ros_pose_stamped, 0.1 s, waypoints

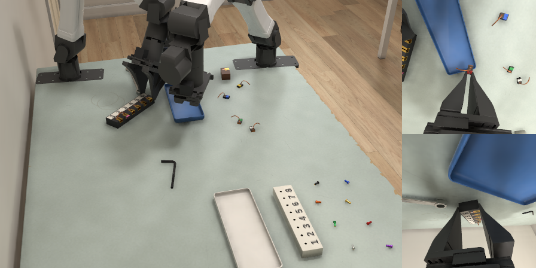R 235 -65 22, 42 -36 -83, 66 75 1, 39. L 348 58 64, -15 0 -99, 38 92 -6, 9. Camera 1439 -38 731, -81 8 -58, 11 99 -2
right_pose: {position: {x: 0.2353, y: -0.0651, z: 0.0221}, orientation: {x: 0.338, y: 0.896, z: -0.098, w: 0.271}}
right_gripper: {position: 0.0395}
left_pose: {position: {x: 0.3477, y: 0.0579, z: 0.0639}, orientation: {x: -0.193, y: -0.978, z: 0.014, w: 0.073}}
left_gripper: {position: 0.0088}

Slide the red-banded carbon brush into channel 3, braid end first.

right_pose: {position: {x: 0.2354, y: -0.0650, z: 0.0221}, orientation: {x: 0.335, y: 0.898, z: -0.096, w: 0.271}}
right_gripper: {position: 0.0354}
left_pose: {position: {x: 0.3750, y: 0.0210, z: 0.0637}, orientation: {x: -0.020, y: -0.996, z: 0.035, w: 0.079}}
left_gripper: {position: 0.0040}
